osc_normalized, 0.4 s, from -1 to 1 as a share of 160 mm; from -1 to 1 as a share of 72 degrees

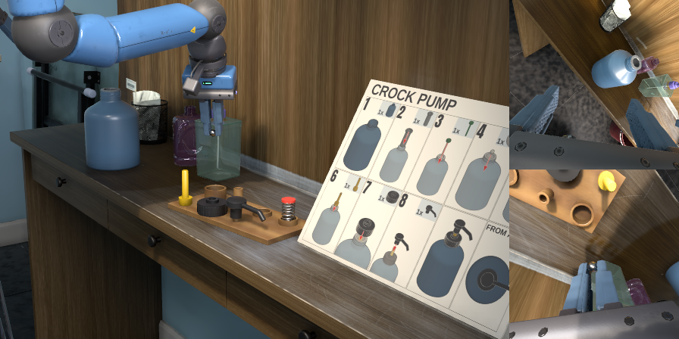R 445 -417 143, 31 2 -95, -7 100 -1, 11. L 515 47 264, 51 -40 -76, -13 -91 39, 94. Base. Camera -1034 -781 483, 95 18 -27, 19 -98 1

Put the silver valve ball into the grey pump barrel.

[0.329, 0.461, 0.169, -0.001, -0.003, 0.016, 0.86, 0.000, 0.000, 0.000, 0.000, 0.000, 0.000, -1.00, 0.000, 0.000, 0.000]
